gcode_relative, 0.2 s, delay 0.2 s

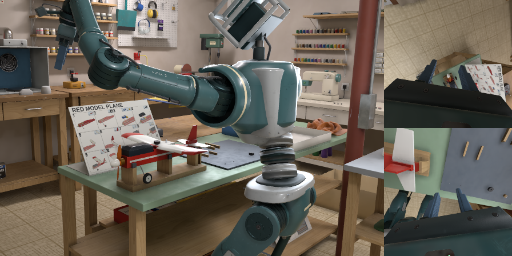R 355 -313 201, -1 0 -100, 26 -96 -1, 39. L 485 413 466, 34 7 -94, 69 -70 20, 55. Base. Camera -538 1203 517, 55 -81 -19, -82 -57 2

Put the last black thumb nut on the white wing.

T1 G91 G1 X-12.1 Y-45.9 Z-25.5 A0.1 B0.2 C14.7 S39.0
